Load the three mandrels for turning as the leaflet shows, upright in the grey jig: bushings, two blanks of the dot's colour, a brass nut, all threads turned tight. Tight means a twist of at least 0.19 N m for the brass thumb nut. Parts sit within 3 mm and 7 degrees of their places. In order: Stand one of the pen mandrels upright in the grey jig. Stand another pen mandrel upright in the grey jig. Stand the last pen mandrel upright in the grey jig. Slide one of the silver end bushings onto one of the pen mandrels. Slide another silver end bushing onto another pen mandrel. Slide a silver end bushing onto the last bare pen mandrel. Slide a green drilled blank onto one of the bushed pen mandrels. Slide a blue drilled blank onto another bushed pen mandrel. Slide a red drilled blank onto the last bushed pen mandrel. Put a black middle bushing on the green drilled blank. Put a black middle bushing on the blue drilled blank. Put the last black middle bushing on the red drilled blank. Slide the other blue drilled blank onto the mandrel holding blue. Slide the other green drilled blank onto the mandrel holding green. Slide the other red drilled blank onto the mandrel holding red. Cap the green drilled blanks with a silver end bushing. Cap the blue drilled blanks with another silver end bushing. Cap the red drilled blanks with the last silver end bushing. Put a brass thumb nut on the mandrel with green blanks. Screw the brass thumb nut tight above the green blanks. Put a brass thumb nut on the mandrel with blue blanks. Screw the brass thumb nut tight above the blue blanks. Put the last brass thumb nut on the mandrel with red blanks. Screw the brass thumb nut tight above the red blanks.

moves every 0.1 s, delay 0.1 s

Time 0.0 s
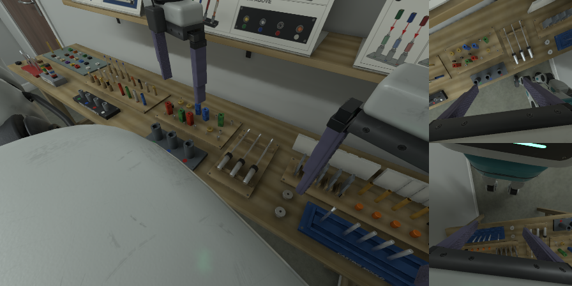C547 R546558274500600500435500576128e599502221 L484560355500600500566500425128e414501328 E549547

hold
B498500497
B491500488
B482500475
B473501462
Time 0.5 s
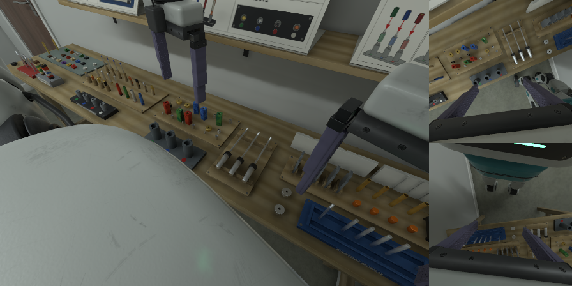C547 R546558273500600500435500576128e599502223 L484561355500600500566500425128e413501328 E549547

L500499499 B465502452
R500500499 B458502443
L500500499 B453503435
B449503429
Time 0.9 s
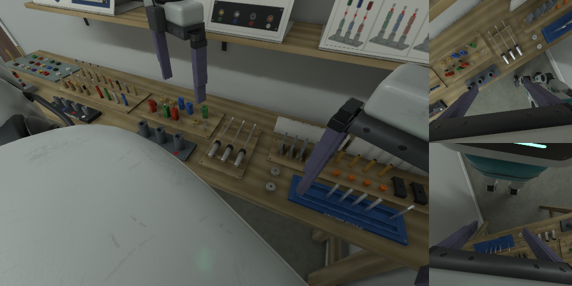C547 R546558273500600500435500576128e601502226 L484560355500600500566500425128e413500328 E549547

L501500500 B446504425
B445504424
B446504425
R500500500 B448503427
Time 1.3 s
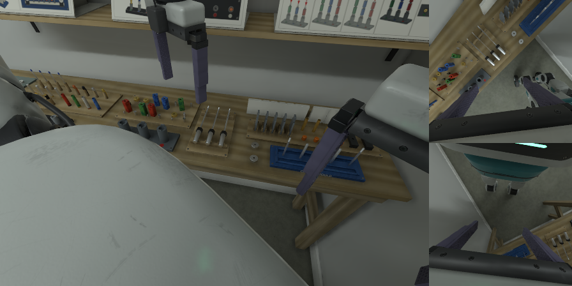C547 R546558273500600500435500576128e601502227 L484560355500600500566500425128e414500328 E549547

L500500500 B451503431
B456503438
B462502447
L499501501 B469501457
